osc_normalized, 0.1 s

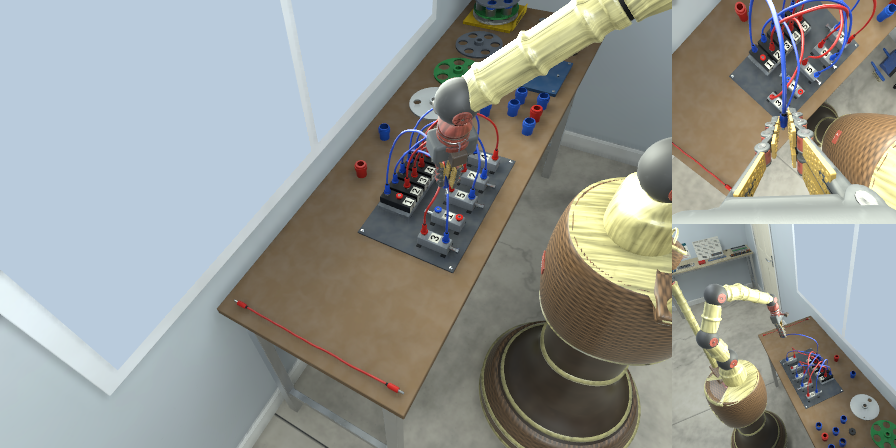R 465 20 1162, 6 -24 -97, -86 -51 7, 12. Base. Camera 378 822 2012, 27 -57 -78, -95 -30 -11

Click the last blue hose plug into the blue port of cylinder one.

[-0.044, -0.067, -0.082, -0.096, -0.102, 0.106, 1.00, 0.000, 0.000, 0.000]
